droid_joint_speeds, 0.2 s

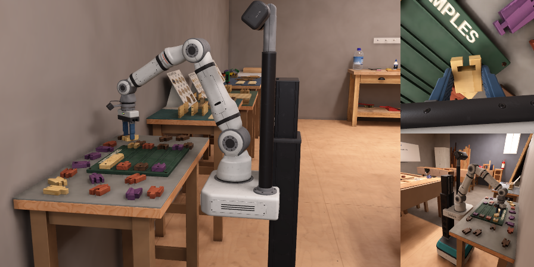R joints 11 19 103 0 58 -62, 552 -100 76, 0 -1 -100, 78 -63 0, 43. Torso joints 388. Base. Camera -129 1768 505, 18 -96 -21, -98 -18 0

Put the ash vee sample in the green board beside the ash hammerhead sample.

[-0.55, -0.12, 0.23, 0.00, -0.12, -0.83, 0.69, 0.000, 0.000, 0.000, 0.00]
